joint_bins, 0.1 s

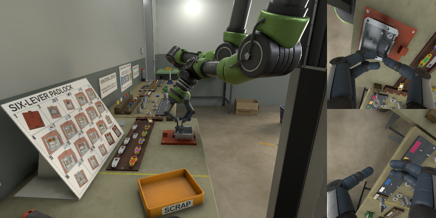R joints 46 2 94 -40 -102 -84, 296 -542 107, 0 0 -100, 85 53 0, 32, tips 0 -25 130, 12 24 131, -12 24 131. L joints -67 11 75 -40 -82 -94, 329 -176 66, 0 0 -100, 96 26 0, 10, tips 0 14 129, 12 -17 131, -12 -9 128. Torso joints 816. Base. Camera 330 602 372, 8 -95 -30, -100 -8 -2

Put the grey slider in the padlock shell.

128 128 128 128 128 128 66 128 128 128 128 128 128 128 128 128 128 128 124 128 131 130 0 128 128 128 128 128 128 128 128 128 128 128 128 128
